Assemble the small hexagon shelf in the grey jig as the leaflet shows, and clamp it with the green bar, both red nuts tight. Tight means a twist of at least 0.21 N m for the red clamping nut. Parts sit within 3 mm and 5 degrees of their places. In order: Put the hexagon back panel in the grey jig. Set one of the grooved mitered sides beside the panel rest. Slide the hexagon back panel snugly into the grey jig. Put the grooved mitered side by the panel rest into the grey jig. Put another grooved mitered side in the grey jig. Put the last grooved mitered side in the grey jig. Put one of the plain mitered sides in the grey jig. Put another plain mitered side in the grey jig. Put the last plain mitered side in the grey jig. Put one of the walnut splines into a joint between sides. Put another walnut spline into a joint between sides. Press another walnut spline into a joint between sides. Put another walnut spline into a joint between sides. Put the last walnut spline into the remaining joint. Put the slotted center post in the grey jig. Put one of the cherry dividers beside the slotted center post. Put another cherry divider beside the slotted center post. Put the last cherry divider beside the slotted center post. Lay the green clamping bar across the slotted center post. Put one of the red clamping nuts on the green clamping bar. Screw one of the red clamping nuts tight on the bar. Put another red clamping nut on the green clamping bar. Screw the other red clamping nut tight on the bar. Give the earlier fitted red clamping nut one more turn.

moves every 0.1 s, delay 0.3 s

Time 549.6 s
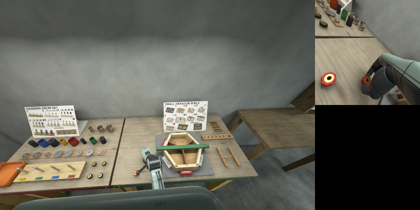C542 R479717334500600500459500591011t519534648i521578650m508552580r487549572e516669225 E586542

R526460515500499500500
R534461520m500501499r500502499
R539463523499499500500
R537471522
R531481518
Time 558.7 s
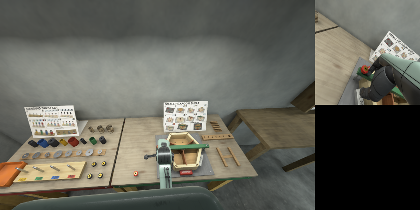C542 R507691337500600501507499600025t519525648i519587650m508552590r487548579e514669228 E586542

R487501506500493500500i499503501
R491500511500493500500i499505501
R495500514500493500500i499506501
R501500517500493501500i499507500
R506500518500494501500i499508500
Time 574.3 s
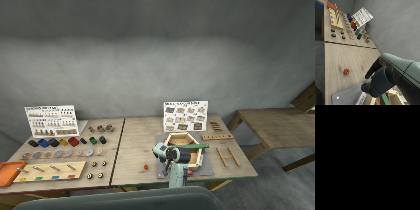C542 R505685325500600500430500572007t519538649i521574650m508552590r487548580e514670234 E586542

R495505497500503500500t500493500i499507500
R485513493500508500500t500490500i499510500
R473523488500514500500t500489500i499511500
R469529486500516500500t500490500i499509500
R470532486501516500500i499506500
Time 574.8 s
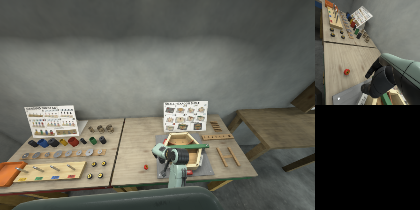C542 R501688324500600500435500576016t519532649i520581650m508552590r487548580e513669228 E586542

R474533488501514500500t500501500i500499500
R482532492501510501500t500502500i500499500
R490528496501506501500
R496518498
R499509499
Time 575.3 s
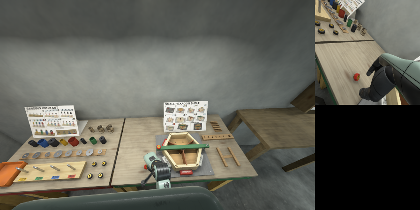C542 R487705318500600499457501590026t520525649i520588650m508552590r487548580e518667210 E586542

hold
hold
hold
R499506500
R499512500
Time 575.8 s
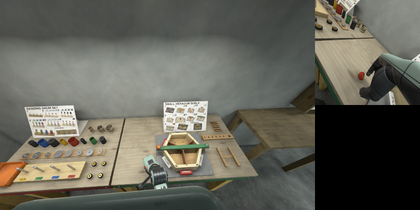C542 R486710317500600500459500591026t520525649i520588650m508552590r487548580e519666208 E586542

R498511499
R497507498
R496504497
R495501498
R494499498
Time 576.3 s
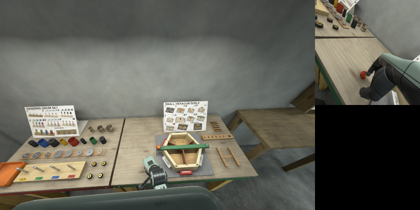C542 R485714316500600500459500591026t520525649i520588650m508552590r487548580e519666207 E586542

R493499499
R492498506
R490497512
R489496514
R491496513
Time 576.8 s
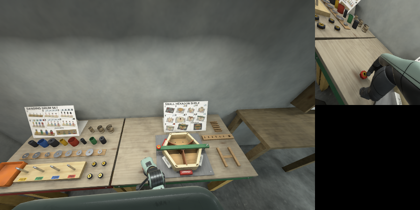C542 R481714317500600500459500591026t520525649i520588650m508552590r487548580e521666209 E586542

R495498507
hold
hold
hold
hold
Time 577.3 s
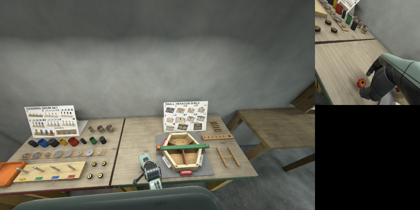C542 R478713322500600500459500591026t520525649i520588650m508552590r487548580e520668215 E586542

R499507500500501500500
R498515499t500502500i500498500
R498516499501501500500t500506500i500494500
R499513499t500509500i501491500
R500508500t500511500i501489500
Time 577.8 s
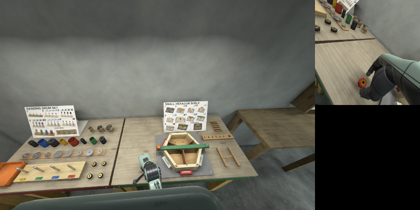C542 R477716321500600500460500592026t520525649i520588650m508552590r487548580e520668214 E586542

Rt500503499i500496499m500500499
R500500500t500507498i501492498m500500497r500500498
Rt501513496i502488496m500499496r500500496
Rt501515496i502486496m500500496
Rm500500496r500500496
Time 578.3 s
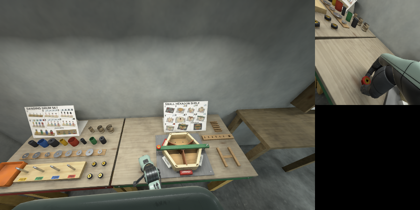C542 R477720322500600501460499592014t520533649i520579650m508552590r487548580e520667214 E586542

Rm500500496r500500497
R500497500m500500496r500500497
R502492501m500500496r500501497
R509481503500502500500
R518471505500504500500m500500496r500501497
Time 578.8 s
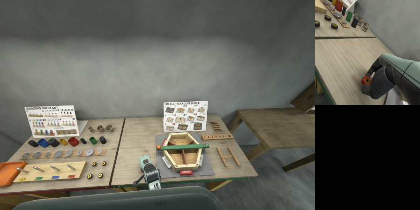C542 R477720321500600501460499592011t519535648i521578649m508552583r487548574e520667214 E586542

R532463509499506500500
R544458512499507500500m500501497r500501497
R550456514500509500500
R553458514500509499500
R554463514499509499500m500501499r500502499
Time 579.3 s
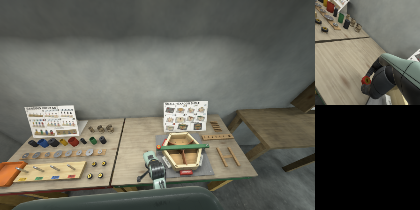C542 R491703325499600501468499595011t519535648i521578649m509552577r487550569e516668215 E586542

R554469515499510499500
R554481515499510498500
R554491515499510498500
R554497515499510499500
R555500514500509499500
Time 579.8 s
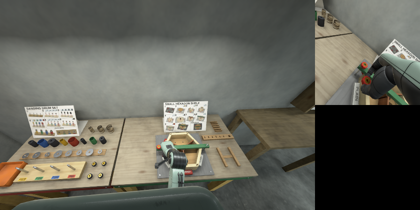C542 R517685332499600501484499599012t519535648i521578649m509554576r487552567e513669227 E586542

R554501514500509499500
R554502515500510499500
R554502515500510499500
R554501514500510498500
R554501514500510498500
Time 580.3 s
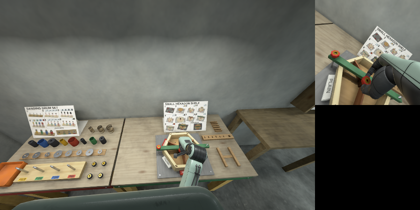C542 R550684341499600500503500600012t519535648i521578649m509554576r487552567e519669244 E586542

R554501515500510499500
R554500515500510499500
R554500514500510499500
R550501513500509499500
R543500511500508499500
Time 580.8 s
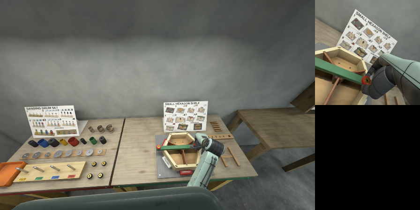C542 R576685348499600500520500598012t519535648i521578649m509554576r487552567e529666254 E586542

R529500507500505499500
R516500504501503499500
R507500502
hold
R500500500500500499500
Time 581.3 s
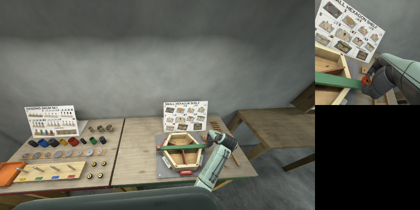C542 R598685353499600500533501594012t519535648i521578649m509554576r487552567e541661264 E586542

hold
Rt502514497
hold
hold
R499505500
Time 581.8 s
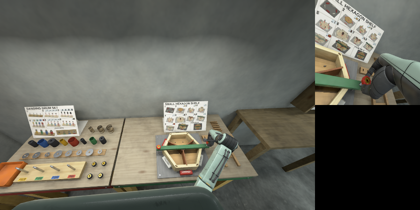C542 R599685354500600500533500594012t519535648i521578649m509554576r487552567e541661264 E586542

R499509499500501499500
R499510499
R499509500
R500508500
R500507500
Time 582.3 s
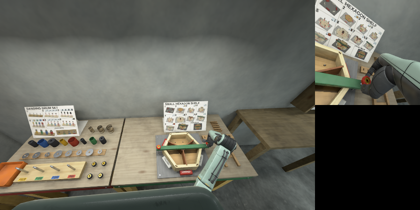C542 R599688354501600500534500594012t520535649i521578649m509554576r487552567e540661263 E586542

R500504500
hold
hold
R500501500500514500500
R500501500500528500500
R499501500500533500500
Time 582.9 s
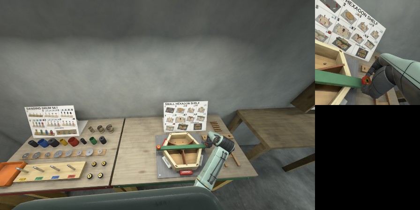C542 R599691354501600500534500594012t520535648i520578650m509554576r487552567e539662262 E586542

R499501500500534500500
R500501500500534500500
R500501500500534500500
R500501500500535499500
R500501500499535499500
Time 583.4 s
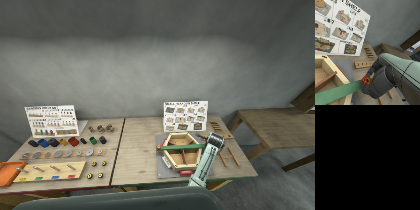C542 R599691354500600500573500569012t519535648i520578650m509554576r487552567e534663263 E586542

R500501500499534500500
R500501500499528500500t502508498i501492498
R500501500499515500500t500501500i500499500
Rt500499500i500501500
hold
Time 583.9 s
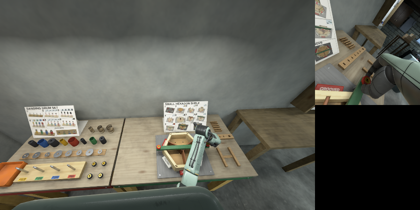C542 R599691354500600501600500505012t519535648i520578649m509554576r487552567e533659274 E586542

Rt500499500i500501500
Rt500499500
Rt500496500i499504500
Rt500492500i499508500m500499506r500498505
Ri499507500m500498509r500499506
Rt501496500i500503500m499499510r500499506
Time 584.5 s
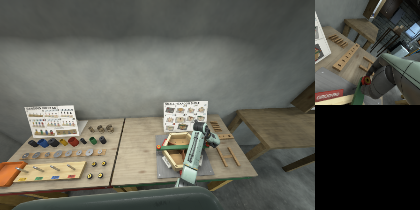C542 R599691354500600500600500497015t519533649i520581650m509554576r487552567e533658275 E586542

Rm499500507r500499506
Ri500499500m500500503r500498505
R497499497m500500503r500498505
R488497490500498500500
R482497486500496500500
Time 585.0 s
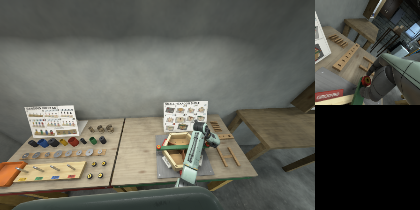C542 R599691354500600500600500497025t519526649i520588650m508552586r487550575e533658276 E586542

R482498488500495500500
R482500493500495500500i501496500
R482500499500495500500i501494500
R484500506500494500500i501493500
R487500511500494500500i501493499m500500501
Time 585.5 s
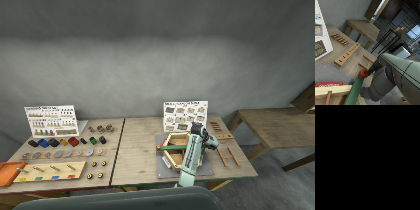C542 R593690349501600500600499502027t520526649i519591650m508552589r487548580e530662270 E586542

R492500515500495501500
R500501517500495501500
R506501515500495500500i500502500
R511500511500495500500i499505501
R515499506500495500500i499505501
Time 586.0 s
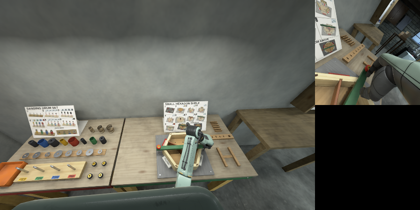C542 R585690352501600500599499512023t520525649i520583650m508552589r487548580e527662268 E586542

R518500500500495500500i499506501
R518501494501495500500
R516500487501495500500i498507501
R512500481500496500500
R505501478500496500500i497503500
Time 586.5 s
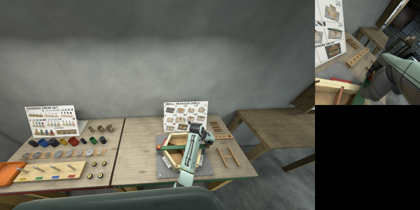C542 R592690357500600500597500523023t520526649i521583650m508552590r487548580e531661270 E586542

R498500479500496500500i498498499
R491500483499496500500i499496499
R486500489500495500500i500495499
R484501494500495500500i500494499
R483501499500495500500i500492499
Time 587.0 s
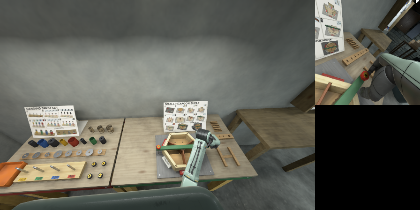C542 R595690349500600500595500531027t520526649i519592651m508552590r487548580e530663264 E586542

R484500506500495500500i500491499
R487501513500494500500i500492499
R493501518499494501500
R501501517499494501500i499500500
R508500513500495500500i499502501
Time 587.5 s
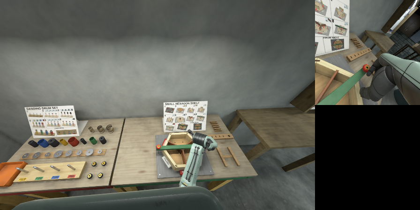C542 R588690347501600500592499539024t520525649i520586649m508552590r487548580e526666259 E586542

R512500509501495500500i500503501
R516500505501495500500i499506501
R519500500500496500500i499507501
R519500494500496500500i498508501
R517500489500497500500i497509501
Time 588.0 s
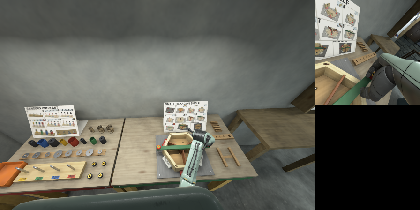C542 R590691354501600500587500550022t520526649i521581649m508552590r487548580e530664264 E586542

R511501488500499500500i497505500
hold
R499500498i499498499
Ri500496499
Ri500495499
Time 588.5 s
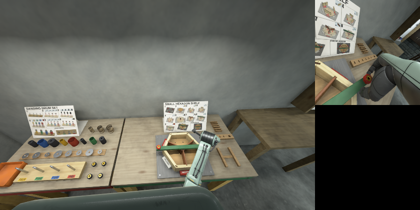C542 R596691352500600500583500555027t520526649i519592651m508552590r487548580e531664263 E586542

Ri500494500
Ri500493500
R500499496500498500500i500493500
R502500489500494500500i500492499
R501500483500492500500i501491499
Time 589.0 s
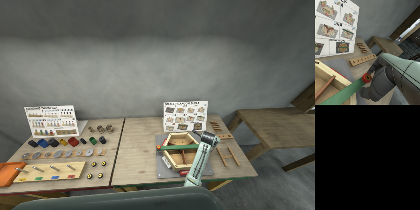C542 R596691352500600500584500554027t520526649i519592650m508552590r487548580e531664262 E586542

R496500480500492500500i501490499
R491500482500491500500i501489499
R486500488500491501500i501489498
R484500495500491501500
R484500501499491500500
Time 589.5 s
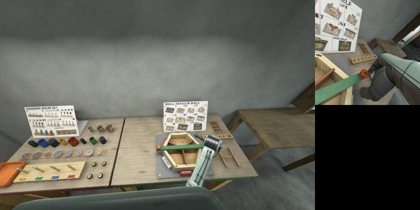C542 R596691345501600500577499564026t520526649i519589650m508552590r487548580e529666255 E586542

R488501505499491500500i499501500
R492501509500491500500i499505501
R497500512500492500500i499506501
R502499514500492501500
R508500514500492501500i500504501
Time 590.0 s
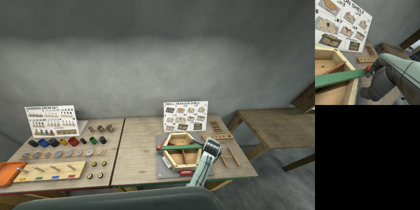C542 R590691344501600500566500575021t520525649i520580649m508552590r487548580e528667253 E586542

R514501512500492500500i499505501
R519501506500492500500i499506501
R521499500501492500500
R521499493501492500500i498506500
R518500488500492500500i498501500
